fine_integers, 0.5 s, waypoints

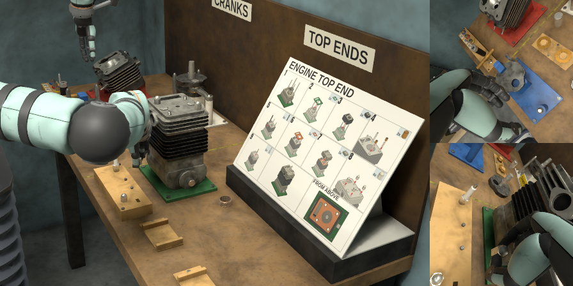R 458 -123 885, 0 -1 -100, 60 80 -1, 4, tips 15 26 90, 15 49 91, 6 37 53. L 455 230 1047, -1 -42 -91, 0 -91 42, 32, tips 13 -16 105, 20 -61 105, 5 -62 105. Base. Camera 96 -1165 1477, 42 79 -44, 89 -46 2
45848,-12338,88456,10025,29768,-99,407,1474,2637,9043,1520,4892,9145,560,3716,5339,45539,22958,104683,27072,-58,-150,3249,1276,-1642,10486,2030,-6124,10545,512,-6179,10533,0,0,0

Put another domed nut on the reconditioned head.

47195,-12051,97871,1249,31328,-85,0,1557,3061,8812,1573,4302,8847,562,3742,5325,45535,22963,104687,27070,-59,-141,3255,1239,-1614,10488,2047,-6143,10582,503,-6212,10522,-4,-2,-3
